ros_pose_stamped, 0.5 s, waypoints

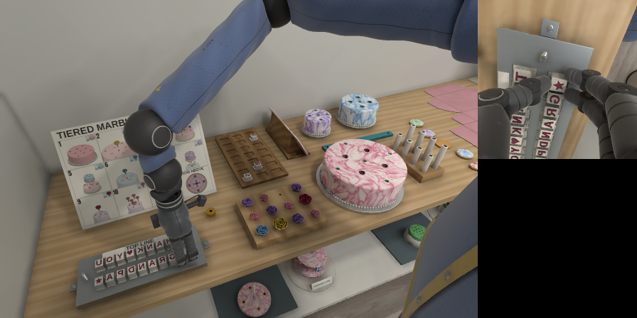R 637 4 897, -1 3 -100, -89 46 2, 16, tips 0 -20 176, 15 18 178, -15 19 178. Camera 244 271 1563, 46 -62 -64, -82 -57 -3
pose: {position: {x: 0.6368, y: 0.0041, z: 0.8974}, orientation: {x: -0.522, y: 0.853, z: 0.013, w: 0.003}}
gripper: {position: 0.0155}
thumb: {thumb_x: 0.0000, thumb_y: -0.0195, thumb_z: 0.1761}
index: {index_x: 0.0152, index_y: 0.0176, index_z: 0.1777}
middle: {middle_x: -0.0152, middle_y: 0.0194, middle_z: 0.1779}

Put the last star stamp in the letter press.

pose: {position: {x: 0.6365, y: 0.0035, z: 0.8939}, orientation: {x: -0.521, y: 0.853, z: 0.013, w: 0.003}}
gripper: {position: 0.0005}
thumb: {thumb_x: 0.0000, thumb_y: -0.0175, thumb_z: 0.1756}
index: {index_x: 0.0152, index_y: 0.0161, index_z: 0.1773}
middle: {middle_x: -0.0152, middle_y: 0.0174, middle_z: 0.1774}
